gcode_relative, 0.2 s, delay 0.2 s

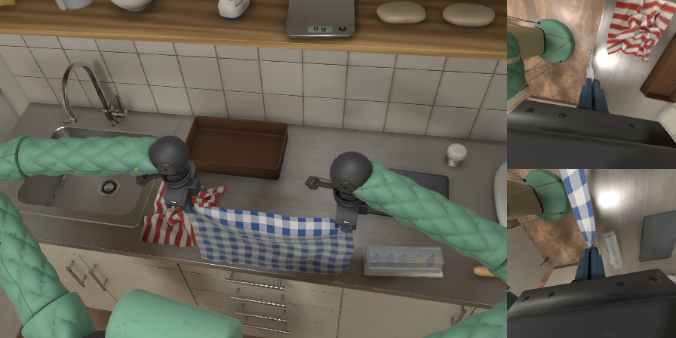R 492 -262 341, 0 0 -100, 100 0 0, 3. L 489 134 340, 0 0 -100, 100 0 0, 3. Base. Camera -120 -258 1351, 58 20 -79, 20 -98 -10

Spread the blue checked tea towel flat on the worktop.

T1 G91 G1 X0.0 Y0.0 Z0.0 A0.0 B0.0 C0.0 S5.7
T2 G91 G1 X0.0 Y0.0 Z0.0 A0.0 B0.0 C0.0 S5.4
